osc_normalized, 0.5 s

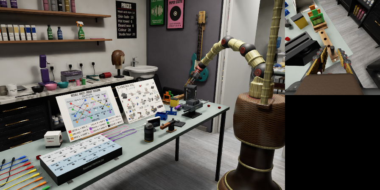R 760 -190 121, 32 56 -76, 86 -50 -1, 37. Base. Camera -264 1743 629, 62 -74 -27, -77 -64 -1

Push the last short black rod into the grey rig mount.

[0.042, 0.078, -0.104, 0.000, 0.000, 0.000, 0.43, 0.000, 0.000, 0.000]
